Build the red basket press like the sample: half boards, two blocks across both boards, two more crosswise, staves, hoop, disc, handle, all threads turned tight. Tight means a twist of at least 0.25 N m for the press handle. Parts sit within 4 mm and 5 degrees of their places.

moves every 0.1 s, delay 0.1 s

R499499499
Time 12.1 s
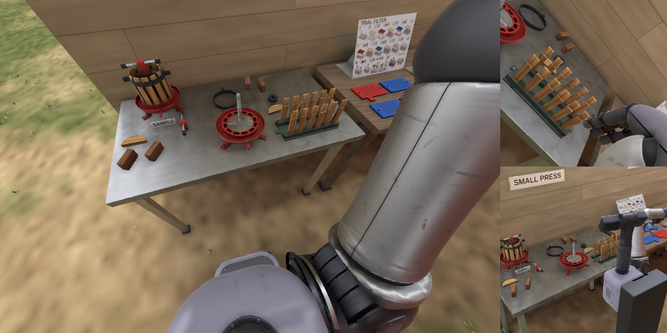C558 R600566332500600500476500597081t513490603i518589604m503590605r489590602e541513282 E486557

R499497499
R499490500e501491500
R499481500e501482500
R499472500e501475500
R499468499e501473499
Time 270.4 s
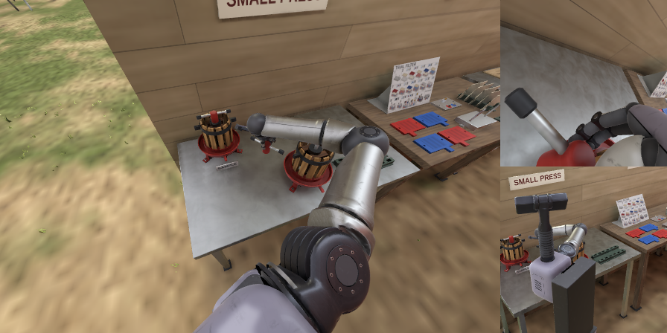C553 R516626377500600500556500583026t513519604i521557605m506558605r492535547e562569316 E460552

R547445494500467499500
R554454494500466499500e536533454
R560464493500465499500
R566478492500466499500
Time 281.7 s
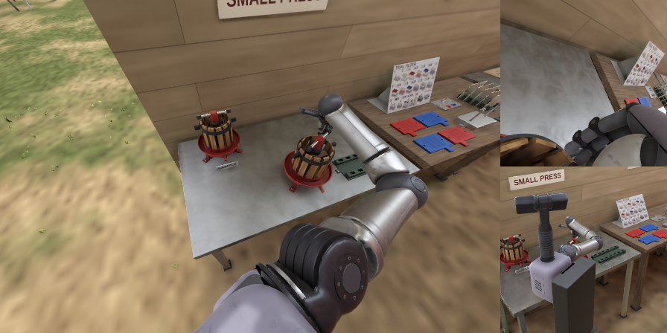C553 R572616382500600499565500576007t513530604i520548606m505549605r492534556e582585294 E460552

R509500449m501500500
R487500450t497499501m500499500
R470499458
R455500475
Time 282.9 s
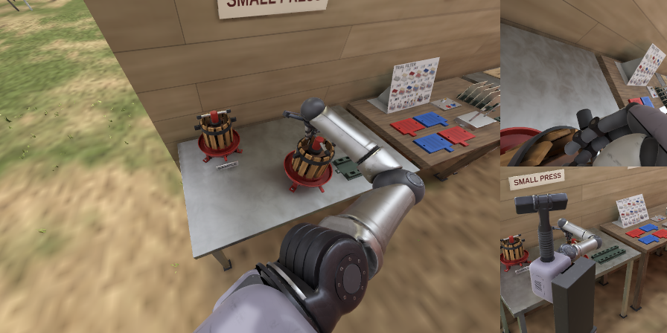C553 R558617381501600499565500576005t512530605i520548606m505547605r492534556e581584296 E460552

R550498499m501502501
R545499477m501503501e512526470
R535500462
R515500451500500500500
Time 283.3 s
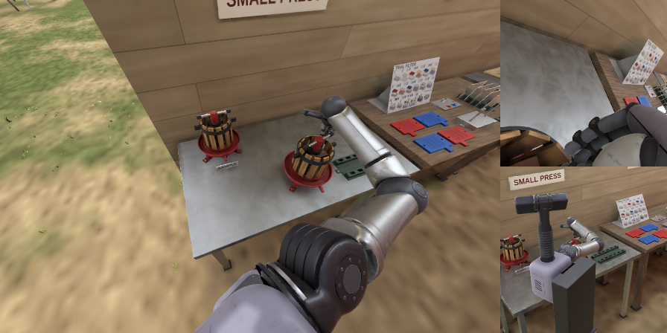C553 R574617380500600500564500576006t514530605i520548606m506549606r492534556e582587293 E460552

R497500448m499499500
R475499455t498499500
R459500467t499498500
R449500488
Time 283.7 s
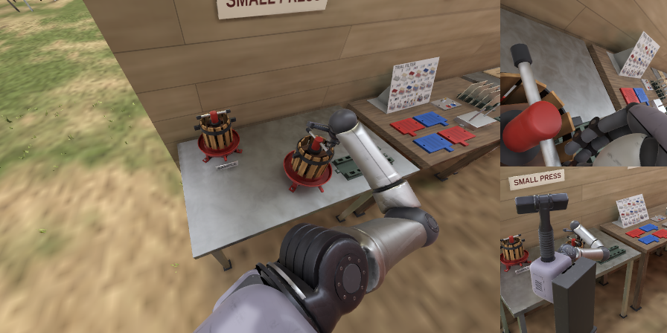C553 R570617362500600500564500576005t512532604i520548606m505549606r492534556e586596279 E460552

R449501504t500497500
R464500510e493491524
R481500507t500499500
R494499502t501501500
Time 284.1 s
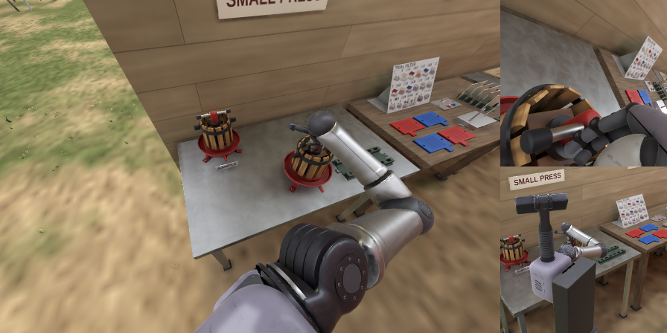C553 R558618363501600500564500576007t512529604i520549606m505549606r492534556e585593284 E460552

hold
hold
R498500500
R497500503
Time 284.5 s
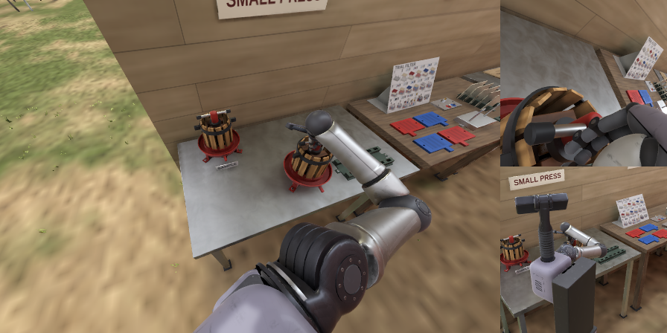C553 R557618364500600499564500576006t513530604i520549606m505549606r492534556e584593286 E460552

R496500504
R495500505501500501500
R494500505
R494500506i500501500
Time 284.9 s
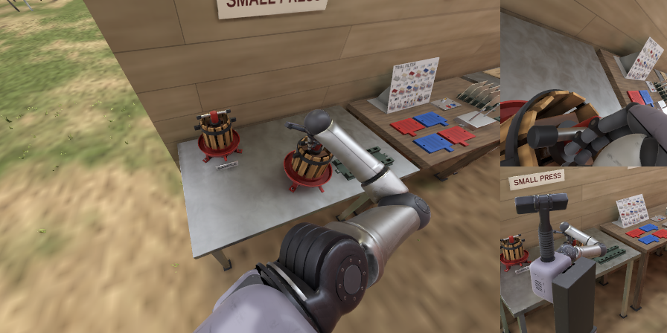C553 R556618365499600500565500576006t513530604i520547605m505549606r492534556e584592287 E460552

R495500507
R495500507i500502500
R496500507
R496500508i501504501
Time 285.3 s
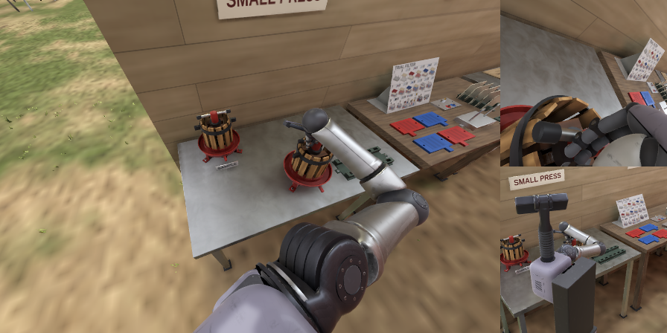C553 R555618367499600500565500576005t513530604i519546604m505549606r492534556e583591289 E460552

R496500508i501505502
R496500508i501506502
R497501509i502506502
R497501510i502507502m501502500
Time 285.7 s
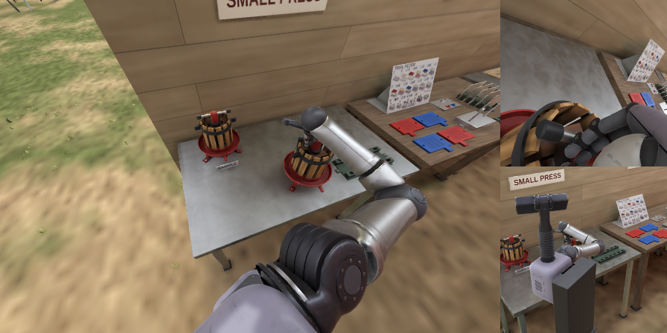C553 R554617370499600500565500576004t513530605i519546605m505547605r492534556e583590292 E460552

R498502510m501503500
R498502511i502508502m501504501
R498502511i502509502m501506502
R499501502i503510503m501507503
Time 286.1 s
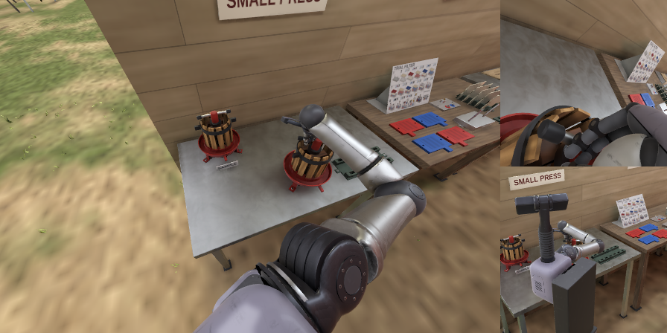C553 R554617373499600501565500576001t513530605i519544604m505544603r492534556e582588294 E460552

Ri503512503m501508503
Ri503513503m501509504
Ri503512503
Ri503512503m500507503
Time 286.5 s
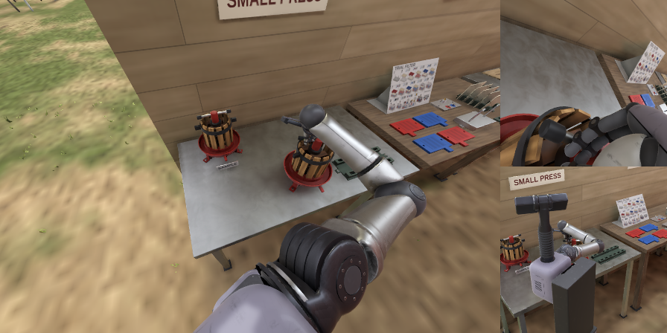C553 R554617371499600501564500576005t513530605i520547604m506548605r492534556e583589293 E460552

Ri502512503m500507502
Rm500506502
R502499500i502512503
R505496494t500498500i502514502m500507502
R507482491t500490500i502522501m500516501
R508465490t500482500i502531498m500519498
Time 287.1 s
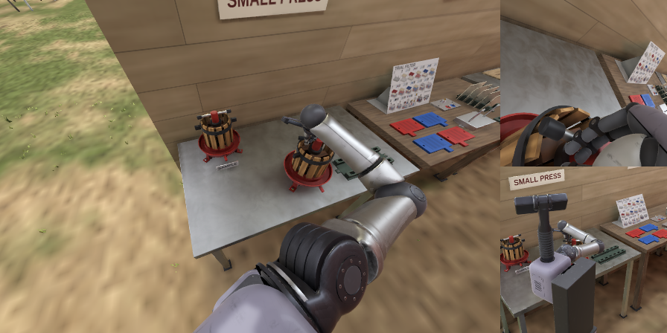C553 R554616370499600501564500577009t513530604i520550606m506553607r492534556e583589292 E460552

R509451487t500476500i501533496m500520498
R513446482t500481500i498514498m500512499
R514452480i498499501e503495497
R513463482i498492502e504492496
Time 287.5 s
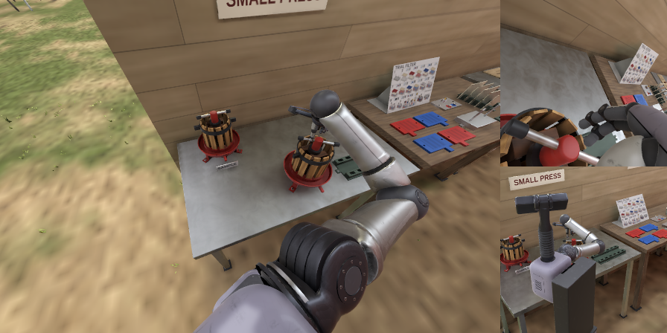C553 R557602365499600501564500576060t513507605i522584604m506575605r492534556e583589290 E460552

R508477488e503492497
Ri500497500
R500496498
hold
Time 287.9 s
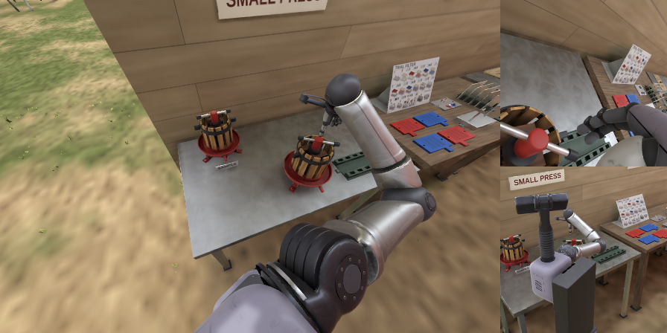C553 R561592361499600501564500576061t513503605i520576606m506576606r492534556e584587289 E460552

hold
hold
hold
hold
